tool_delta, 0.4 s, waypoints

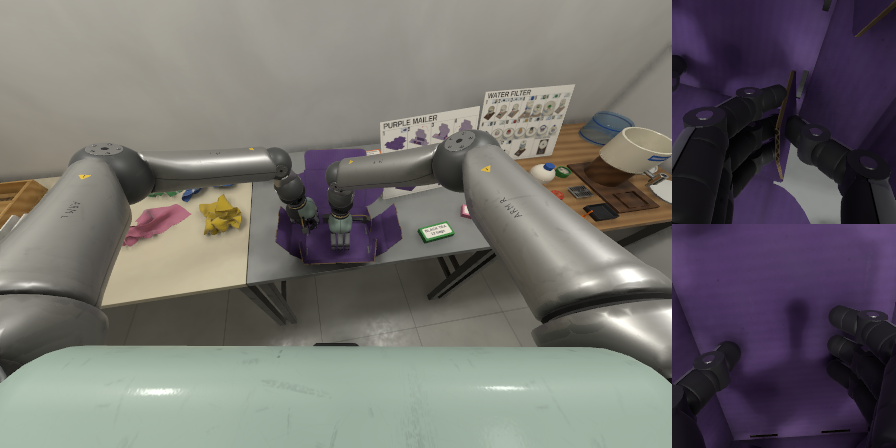R 14 712 425, 0 100 -1, 2 -1 -100, 65, tips 0 -42 145, 23 40 146, 0 40 147, -23 41 147. L -100 666 460, 11 98 18, -98 14 -16, 0, tips 0 8 143, 23 -7 147, 0 -6 147, -23 -5 146. Base. Head 0 56. Camera 1552, 0 83 56, 100 0 0

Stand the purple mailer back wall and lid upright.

R503500506500501501509t500492500i500503500m500500501r500501500 L523508538506502497500t500487494i500513493m500513494r500508497 B500500500
